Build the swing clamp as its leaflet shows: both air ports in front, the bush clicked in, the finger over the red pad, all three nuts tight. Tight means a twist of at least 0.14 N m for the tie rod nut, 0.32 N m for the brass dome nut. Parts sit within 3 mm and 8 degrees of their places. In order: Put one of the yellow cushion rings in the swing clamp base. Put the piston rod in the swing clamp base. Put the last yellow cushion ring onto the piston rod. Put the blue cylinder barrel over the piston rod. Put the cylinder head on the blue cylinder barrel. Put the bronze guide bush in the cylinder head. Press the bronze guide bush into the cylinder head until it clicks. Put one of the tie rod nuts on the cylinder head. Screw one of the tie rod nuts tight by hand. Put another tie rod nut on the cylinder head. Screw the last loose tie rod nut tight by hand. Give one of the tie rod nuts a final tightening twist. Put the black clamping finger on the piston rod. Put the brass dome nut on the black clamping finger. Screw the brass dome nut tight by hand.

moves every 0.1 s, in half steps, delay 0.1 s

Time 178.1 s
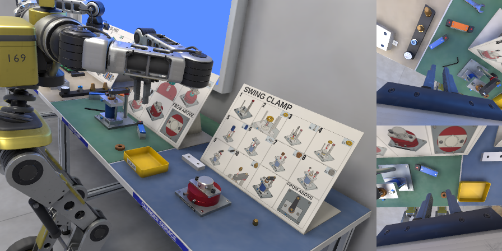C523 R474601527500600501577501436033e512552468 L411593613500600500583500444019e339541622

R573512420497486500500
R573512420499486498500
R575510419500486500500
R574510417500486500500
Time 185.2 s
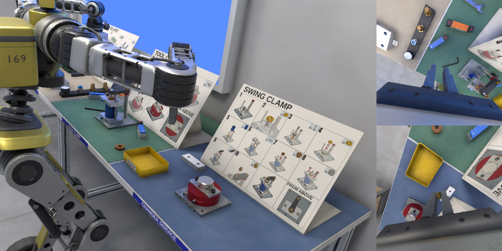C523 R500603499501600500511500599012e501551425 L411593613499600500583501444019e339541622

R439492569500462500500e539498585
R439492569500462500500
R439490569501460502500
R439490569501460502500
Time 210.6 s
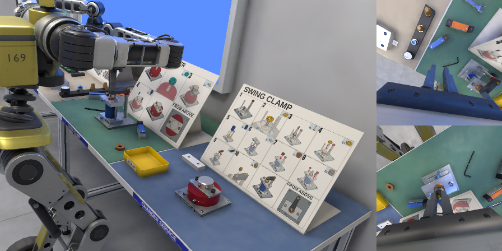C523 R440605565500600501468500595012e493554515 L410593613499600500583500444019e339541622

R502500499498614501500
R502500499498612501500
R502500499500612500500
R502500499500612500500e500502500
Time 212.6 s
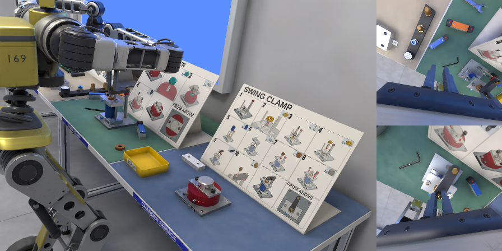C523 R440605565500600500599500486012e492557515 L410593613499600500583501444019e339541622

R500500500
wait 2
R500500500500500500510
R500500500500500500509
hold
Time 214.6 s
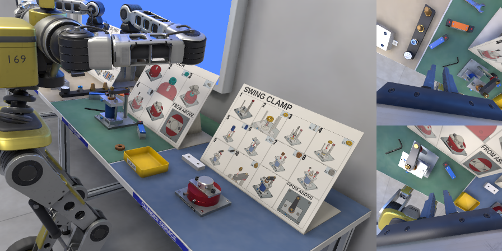C523 R459585541500600500599500487021e508542491 L410593613499600500583500444019e339541622

R507498493
hold
hold
hold
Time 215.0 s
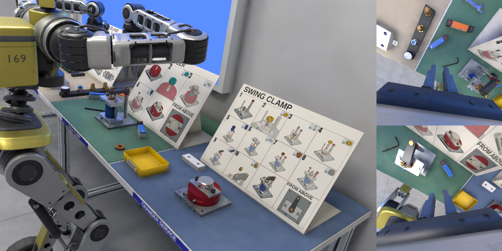C523 R461584539500600500599500487021e509540487 L410593613499600500583500444019e339541622

hold
hold
hold
hold
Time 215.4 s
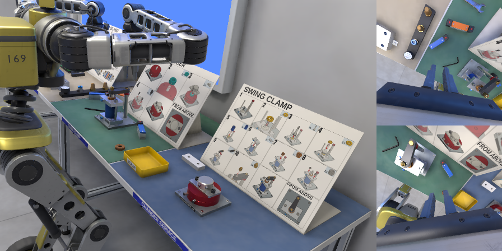C523 R460584539500600500599500487021e509540487 L410593613499600500583501444019e339541622

hold
hold
hold
hold
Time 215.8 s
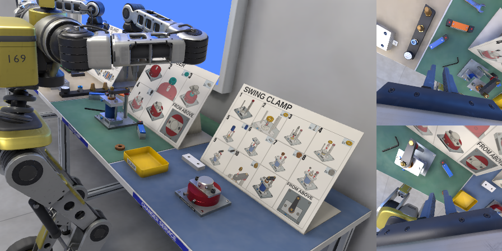C523 R460584539500600500599500487021e509540487 L410593613499600500583501444019e339541622

done
